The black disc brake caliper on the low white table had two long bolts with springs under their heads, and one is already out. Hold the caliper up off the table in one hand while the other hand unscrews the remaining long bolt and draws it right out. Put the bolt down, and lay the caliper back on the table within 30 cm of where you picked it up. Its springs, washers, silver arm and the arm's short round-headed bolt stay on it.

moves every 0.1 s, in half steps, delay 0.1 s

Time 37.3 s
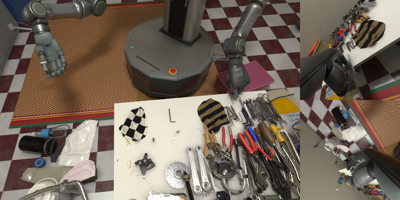C559 R398642370535500406500600500018t518538648i525574649m505573649r485575645l467577630e425644487 L606707389514599503480500598009t521463628i521425629m508448588r488452578l474453570e635620480

hold
hold
L500506500
hold
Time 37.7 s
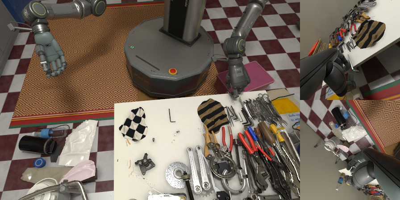C559 R398642370535500406500600500018t518538648i525574649m505573649r485575645l467577630e425644487 L606707389514599503480500598009t521463628i521425630m508448588r489452579l474453571e635620480

hold
L500490500500502500500
L500474498500504500500
L499468496502514500500
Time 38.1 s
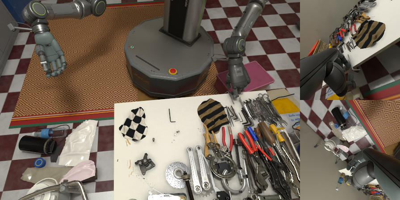C559 R398642370535500406500600500018t518538648i525574649m505573649r485575645l467577630e425644487 L605706389514599503480500598009t521463628i521425630m508448588r489452579l474453571e635620480

L499474494502524502500
L499488492504534503500
L499496490503542504500
L497502490503546504500
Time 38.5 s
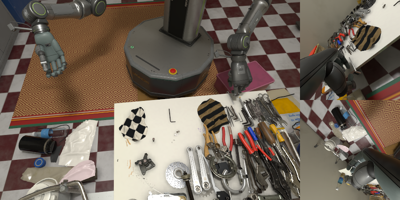C559 R398642370535500406500600500018t518538648i525574649m505573649r485575645l467577630e425644487 L605702388514599502493499600009t521463628i521425630m508448588r489452579l474453571e640616479

L499504490503550504500
L499504490503550506500
L499504490503550506500
L500504488503550506500
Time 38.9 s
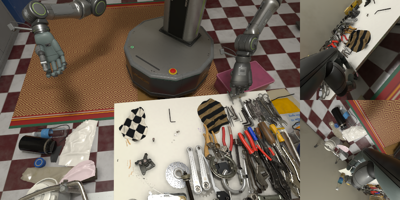C559 R398642370535500406500600500018t518538648i525574649m505573649r485575645l467577630e425644487 L605702386512599500523497597009t521463628i521425630m508448588r489452579l474453571e650609472

L500504488503550504500
L500504488503550504500
L498504488503548504500
L500506488503548506500
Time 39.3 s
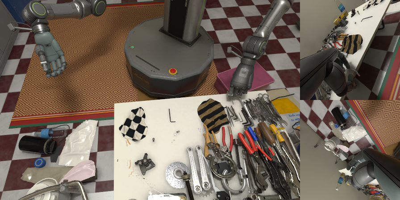C559 R398642370535500406500600500018t518538648i525574649m505573649r485575645l467577630e425644487 L604702385510600499549496587009t521463628i521425630m508448588r489452579l474453571e657605464

L498504488503548506500
L500504488503550506500
L500504488503550504500
L500504486503550504500
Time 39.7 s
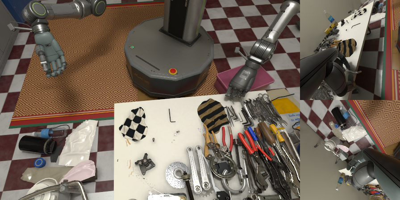C559 R398642370535500406500600500018t518538648i525574649m505573649r485575645l467577630e425644487 L604702383507600498568496574009t521463628i521425630m508448588r489452579l474453571e661602458

L500504486503548504500
L500506486505548505500
L498506488505550507500
L498504488505550507500
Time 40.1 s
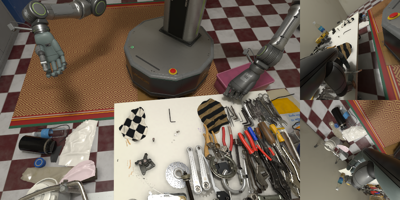C559 R398642370535500406500600500018t518538648i525574649m505573649r485575645l467577630e425644487 L604703381505600499586497550009t521463628i521425630m508448588r489452579l474453571e664599446

L498504488503550506500
L498504486503548504500
L500506488503544504500
L497510490503534504500
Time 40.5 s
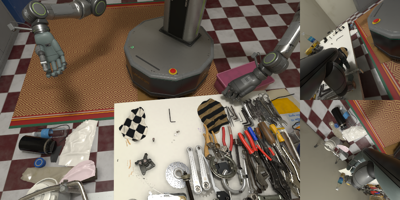C559 R398642370535500406500600500018t518538648i525574649m505573649r485575645l467577630e425644487 L603703379502600499597498526009t521463628i521425630m508448588r489452579l474453571e665600438

L499516494502522502500
L499520496502512502500
L500522498
L500524500
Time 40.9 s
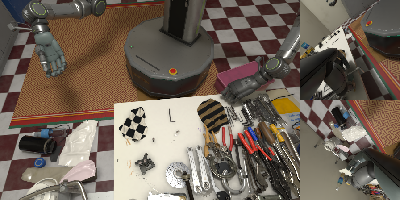C559 R398642370535500406500600500018t518538648i525574649m505573649r485575645l467577630e425644487 L603705379500600500599500516009t521463628i521425630m508448588r489452579l474453571e664602435

L500524500
hold
L500512498
hold
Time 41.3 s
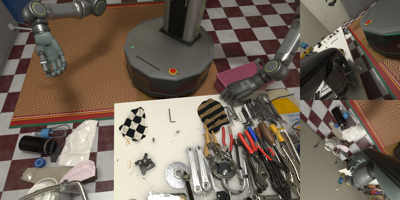C559 R398642371535500406500600500018t518538648i525574649m505573649r485575645l467577630e425644487 L603707379500600500599500516009t521463628i521426629m508448588r489452579l474453571e663604435

hold
hold
hold
hold
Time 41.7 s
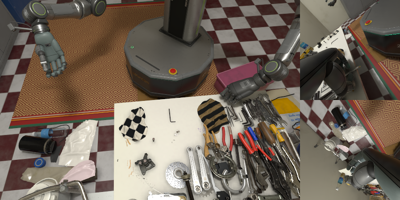C559 R398642371535500406500600500018t518538648i525574649m505573649r485575645l467577630e425644487 L603707379500600500599500516009t521463628i521426629m508448588r489452579l474453571e663604435

hold
hold
hold
Lt500498500i500502501
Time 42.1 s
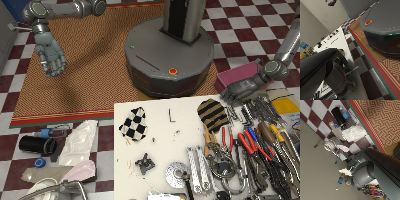C559 R398642371535500406500600500018t518538648i525574649m505573649r485575645l467577630e425644487 L603707379500600500599500516009t521463628i521426629m508448588r489452579l474453571e663604435

Lt500496500i500504501
hold
Lt500497500i500504501
Lt500498500i500504501
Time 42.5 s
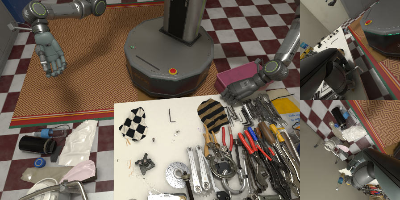C559 R398642371535500406500600500018t518538648i525574649m505573649r485575645l467577630e425644487 L603707379500600500599500516003t521459628i522430629m508448588r489452579l474453571e663604435

Lt500498500i501504501
Lt500497500i501504501
Lt500496500i500504501
Lt500496500i500504501
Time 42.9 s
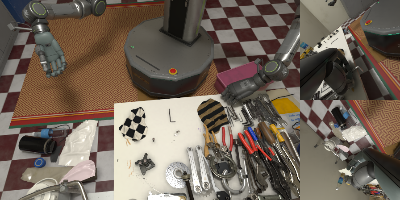C559 R398642370535500406500600500018t518538648i525574649m505573649r485575645l467577630e425644487 L603707378500600500599500516000t521456628i523436629m508448588r489452579l474453571e663604435

Lt500496500i500503501
Lt500500499i500501500
Lt500497498i500503498m500500498r500500498l501500499
Lm500500496r500500496l501500497
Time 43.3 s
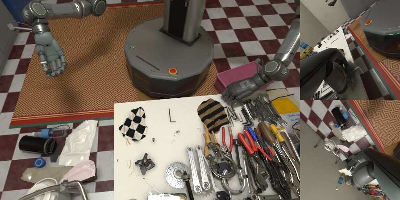C559 R398642370535500406500600500018t518538648i525574649m505573649r485575645l467577630e425644487 L603707379500600500599500516000t521455627i522437629m508448587r489452578l475453570e663604435

Lt501494498i501505498
Lm500500496r500500496l500500497
Lt501493497i501506498m500500496r500500497l500500497
Li501507497m500500496r500499497
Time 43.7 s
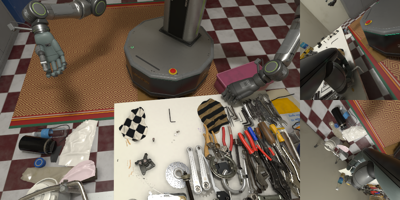C559 R398642370535500406500600500018t518538648i525574649m505573649r485575645l467577630e425644487 L603707378500600500599500516000t521454627i523437629m508448583r489452574l475453567e663604435

Lt500493497m500500497r499499497l500499498
Lt501492496i502508496m500499497l500499498
L504504501m500499497r500499498l500499498
L504498501
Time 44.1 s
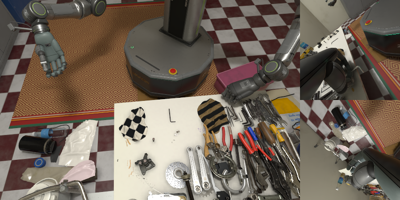C559 R398642371535500406500600500018t518538648i525574649m505573649r485575645l467577630e425644487 L603707378500600500599500516000t521453627i523438629m508447578r488452570l474452564e663604435

L502490502t501491495i501509495m500500498r500499498l500499498
L500482500
L500482500t501490495i500510494m500499498r499499498l500499498
hold
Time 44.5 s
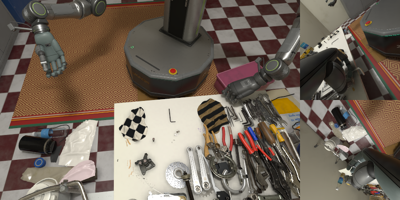C559 R398642370535500406500600500018t518538648i525574649m505573649r485575645l467577630e425644487 L603705379500600500599500516000t522453627i526438629m508447576r488450568l474451561e664602435

hold
Lr500498499
L500502498
hold
hold
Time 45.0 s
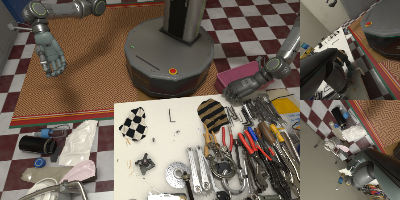C559 R398642370535500406500600500018t518538648i525574649m505573649r485575645l467577630e425644487 L603704379500600500599500516000t521453628i526438630m508446575r488449567l474450561e664601435

hold
L500484500
L498464498
L489446490
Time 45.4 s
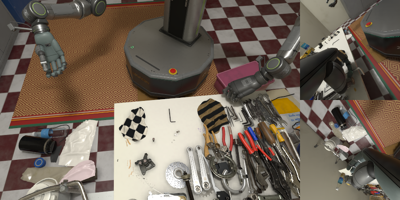C559 R398642370535500406500600500018t518538648i525574649m505573649r485575645l467577630e425644487 L603702379500600500599500516000t521453628i526438630m508446575r488448567l474450561e666599434

L477438479
L464434469
L456432464
L449434457500500502500
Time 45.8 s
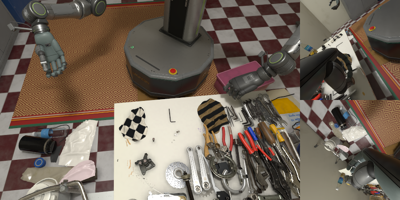C559 R398642370535500406500600500018t518538648i525574649m505573649r485575645l467577630e425644487 L599691375501600500599499516000t521453628i526438630m508446575r488448567l474450561e669591427

L440438450497498504500
L429444440497498506500
L418450431495496507500
L411458426494494511500
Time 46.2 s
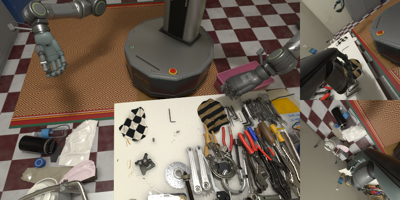C559 R398642370535500406500600500018t518538648i525574649m505573649r485575645l467577630e425644487 L590682368499600499599501517000t521453628i526438630m508446575r488448567l474450561e670589420

L406466421492492513500
L400476416492492515500t502490495
L395484411490492517500
L391490407487490519500
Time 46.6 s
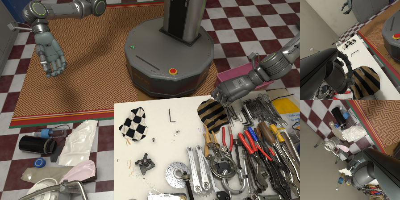C559 R398642370535500406500600500018t518538648i525574649m505573649r485575645l467577630e425644487 L573676353491599495597510521000t522453628i526438630m508446575r488448567l474450561e663598409

L389494407487488520500
L389498407487488520500
L387498406487488522500
L388500404487488520500
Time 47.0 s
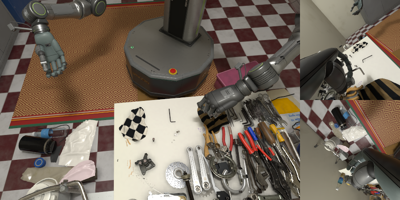C559 R398642370535500406500600500018t518538648i525574649m505573649r485575645l467577630e425644487 L557675340482598488595520525000t522453628i526438630m508446575r488448567l474450561e654610405

L388500404487488520500
L388500404487488520500
L388500404485488520500
L388500404485488522500t503490495
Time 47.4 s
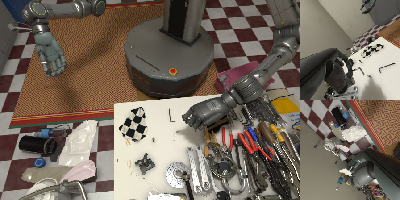C559 R398642370535500406500600500018t518538648i525574649m505573649r485575645l467577630e425644487 L539674325473594481590532530000t522453628i526438630m508446575r488448567l474450561e639624399

L387502406485488522500
L389504407487488520500
L391504409487488519500
L395506411487488519500
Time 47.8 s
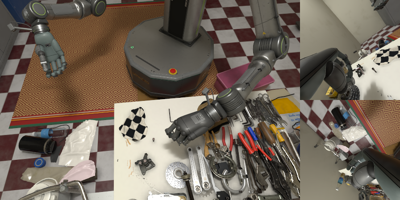C559 R398642370535500406500600500018t518538648i525574649m505573649r485575645l467577630e425644487 L519674308463588472583546532000t522453628i526438630m508446575r488448567l474450561e617637391

L398508414487490519500
L406514419490490517500
L413522426490492513500
L426532438493494509500
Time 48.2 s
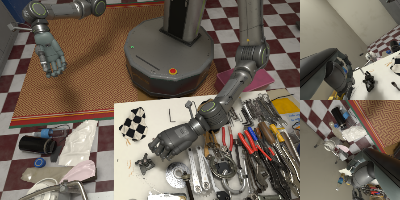C559 R398642370535500406500600500018t518538648i525574649m505573649r485575645l467577630e425644487 L505674296457583466577554534000t522453628i526438630m508446575r488448567l474450561e604640386

R500502500 L438542447
L448550455
L455552460
L469540472
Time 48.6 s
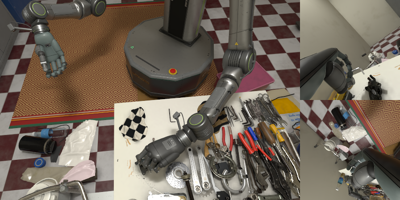C559 R398642370535500406500600500018t518538648i525574649m505573649r485575645l467577630e425644487 L494680288455581463575557534000t522454628i526438629m508446575r488448567l474450561e589642381

hold
Lt503489494i499510493
hold
hold
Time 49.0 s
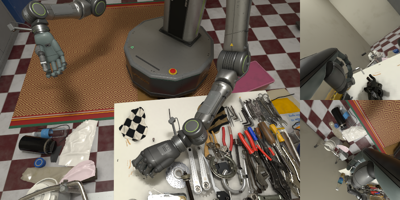C559 R398643370535500406500600500018t518538648i525574649m505573649r485575645l467577630e425644487 L491684285455581463575557534000t522454628i525438629m508446575r488448567l474450561e583642378

hold
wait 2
L503502496
hold
hold
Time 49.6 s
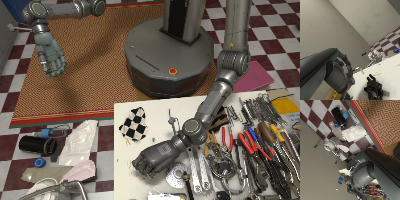C559 R398643370535500406500600500018t518538648i525574649m505573649r485575645l467577630e425644487 L492684285455581463575557534000t522454628i525438630m508446575r488448567l474450561e583642378

hold
hold
L500510500501500496500
L500516500499500492500
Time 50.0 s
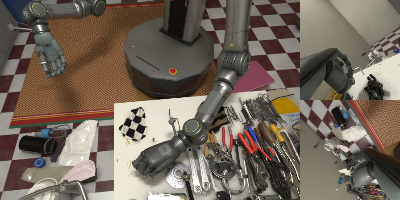C559 R398643370535500406500600500018t518538648i525574649m505573649r485575645l467577630e425644487 L492684285455581463575557534000t522453628i525438630m508446575r488448567l474450561e583641378

L498522500500502488500
L500522500500502488500
hold
hold
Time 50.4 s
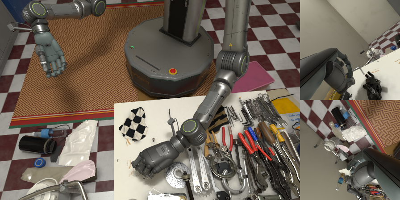C559 R398643370535500406500600500018t518538648i525574649m505573649r485575645l467577630e425644487 L492687285460584463579552533000t522453628i525438630m508446575r488448567l474450561e582642378

L500506500500500498500
hold
hold
hold
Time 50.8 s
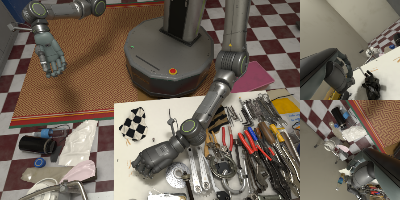C559 R398643370535500406500600500018t518538648i525574649m505573649r485575645l467577630e425644487 L492687285461584463579551533000t522453628i525438630m508446575r488448567l474450561e582642378

L500506500497504504500
L500506500495508507500
L502508500493510509500
L502508500492510511500
L502508498
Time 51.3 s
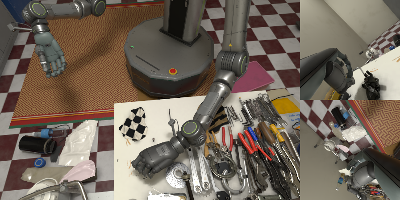C559 R398643370535500406500600500018t518538648i525574649m505573649r485575645l467577630e425644487 L491687285458582462579554529000t522453628i525438630m508446575r488448567l474450561e582641378

L500508498497504506500
L500506498
L502506500
L504506501
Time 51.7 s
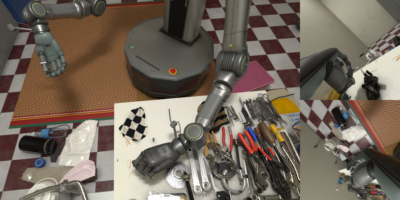C559 R398643370535500406500600500018t518538648i525574649m505573649r485575645l467577630e425644487 L491688285454580462578557526000t522453628i525438630m508446575r488448567l474450561e581641377

hold
hold
L500504500
L498504498
